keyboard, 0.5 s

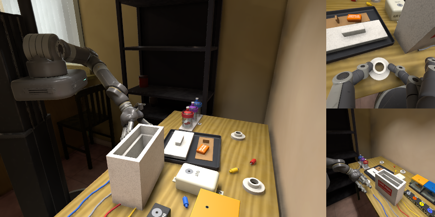R -87 445 765, 52 72 -46, -65 -2 -76, 39, tips 0 -32 176, 30 119 162, 0 30 178, -30 119 162. Base. Camera 478, 0 35 94, 100 1 0

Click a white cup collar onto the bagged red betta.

> d34 r66 w30 q5 x15 index 0 -12 8 ring 0 -11 7
